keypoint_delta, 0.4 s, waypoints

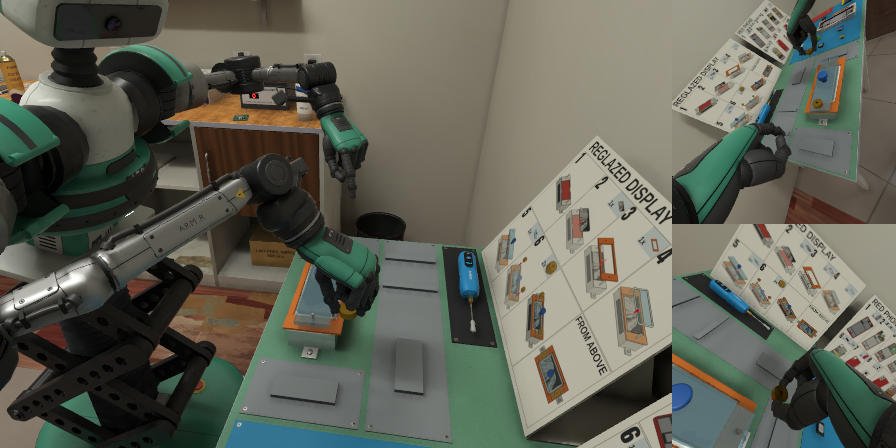R 22 415 477, 1 100 0, 99 -1 -15, 10, tips 15 29 124, 15 63 125, 7 45 62, -10 43 55, -22 42 51. L 11 394 849, 0 100 1, -58 0 81, 0, tips 33 -78 95, 29 -110 121, 5 -40 64, -10 -38 59, -22 -38 54. Base. Camera 513, 0 51 86, 100 -1 0

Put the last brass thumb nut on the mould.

R449510529508501499487501502t501510497i501491497m500500500r500500500l500500500 L500500500t500499499m500500500r500500500l500500500 B500500500
